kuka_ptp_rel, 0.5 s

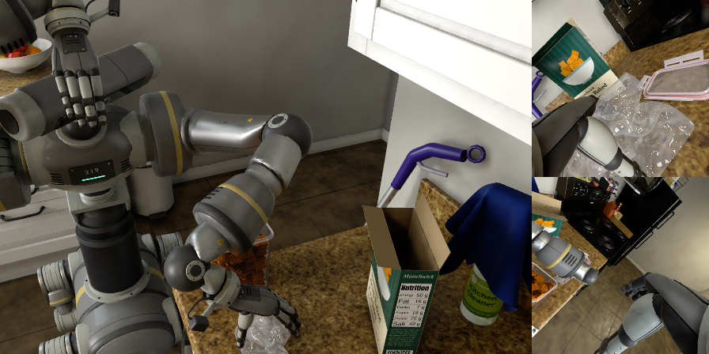R joints 164 16 -64 101 -74 116 -89, 431 28 1322, 0 0 -100, 100 0 0, 81, tips 13 -10 103, 18 89 104, 3 90 105, -11 90 102, -24 88 86. L joints -42 147 60 104 70 -102 141, 679 224 955, 12 15 -98, -27 -95 -18, 81, tips 13 10 103, 18 -89 104, 3 -90 105, -10 -90 102, -24 -88 86. Torso joints 153. Camera 1166 9 1637, -77 33 -55, 39 92 0

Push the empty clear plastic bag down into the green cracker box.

R: PTP_REL {A1 0.28, A2 -0.07, A3 0.11, A4 -0.15, A5 0.07, A6 0.13, A7 -0.01}
L: PTP_REL {A1 -3.02, A2 -0.34, A3 4.33, A4 -1.51, A5 -2.30, A6 -2.67, A7 -1.67}
L: GRIP(51.7)
L: SET_thumb({thumb_x 0.0, thumb_y -16.9, thumb_z 1.4})
L: SET_index({index_x 0.0, index_y 20.3, index_z 0.3})
L: SET_middle({middle_x 0.1, middle_y 18.7, middle_z -0.1})
L: SET_ring({ring_x 0.1, ring_y 17.2, ring_z 0.0})
L: SET_little({little_x 1.1, little_y 12.1, little_z 5.9})
SET_torso({t1 -1.0})
